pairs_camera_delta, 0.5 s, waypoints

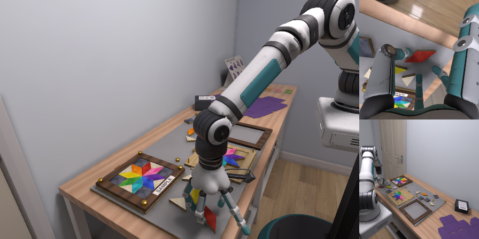R 82 248 585, 3 92 40, -91 19 -38, 64, tips 0 -39 147, 111 -36 131, 24 33 147, -24 33 147, -111 -36 131. Base. Camera 520, -3 -92 -40

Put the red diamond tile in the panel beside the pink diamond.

position x=+1 y=+27 z=+11 rotation rx=+0.0 ry=+0.3 rz=+0.1 grip=-29 thumb thumb_x=+0 thumb_y=+15 thumb_z=+0 index index_x=+2 index_y=-1 index_z=-2 middle middle_x=-9 middle_y=-12 middle_z=+0 ring ring_x=+9 ring_y=-13 ring_z=+0 little little_x=-1 little_y=+0 little_z=-1 | base forward=+0 left=+0 turn_left=+0.0
